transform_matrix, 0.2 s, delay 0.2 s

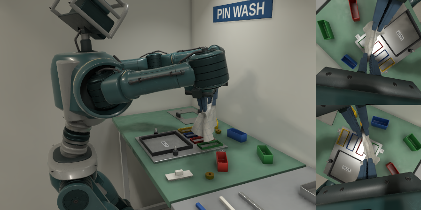R 444 -112 185, 29 23 -93, 62 -78 0, 3. L 514 -60 186, -17 -15 -97, -63 78 -1, 9. Base. Camera -64 -991 484, 33 91 -27, 94 -35 -4
right matrix: 0.726 0.622 0.292 0.444 0.576 -0.783 0.235 -0.112 0.375 -0.002 -0.927 0.185; gripper: 0.003
left matrix: -0.761 -0.627 -0.167 0.514 -0.608 0.779 -0.153 -0.060 0.226 -0.015 -0.974 0.186; gripper: 0.009
base: 0.000 0.000 0.000

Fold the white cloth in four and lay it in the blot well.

right matrix: 0.716 0.638 0.283 0.445 0.592 -0.770 0.238 -0.111 0.370 -0.003 -0.929 0.185; gripper: 0.005
left matrix: -0.745 -0.647 -0.163 0.514 -0.628 0.762 -0.157 -0.058 0.225 -0.014 -0.974 0.186; gripper: 0.005
